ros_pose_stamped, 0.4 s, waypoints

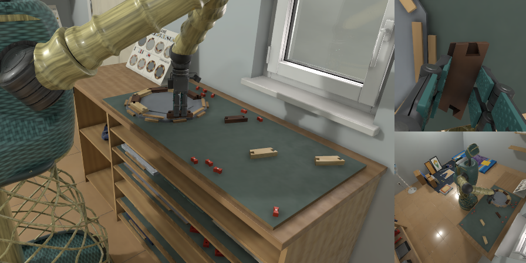R 589 -76 91, 0 -1 -100, -42 -91 1, 33. Base. Camera -25 -1106 625, 50 73 -46, 84 -54 5
pose: {position: {x: 0.5888, y: -0.0765, z: 0.0912}, orientation: {x: 0.976, y: -0.217, z: 0.002, w: 0.004}}
gripper: {position: 0.0331}
base: {forward: 0.0000, left: 0.0000, turn_left: 0.000}

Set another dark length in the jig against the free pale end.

pose: {position: {x: 0.5555, y: 0.0194, z: 0.0914}, orientation: {x: 0.944, y: -0.331, z: -0.001, w: -0.002}}
gripper: {position: 0.0004}
